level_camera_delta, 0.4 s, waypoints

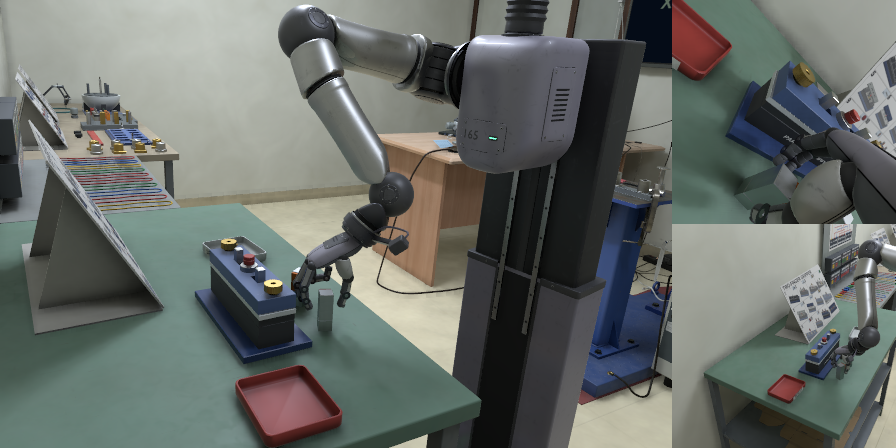R 2 388 792, 0 100 0, -99 0 -12, 40, tips 12 13 104, 20 65 105, 5 66 106, -8 34 53. Base. Camera 436, 2 31 95, 100 -5 0

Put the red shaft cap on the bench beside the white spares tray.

R500456500500500500501t500499500i500500500m500500499r500500503 B500500500
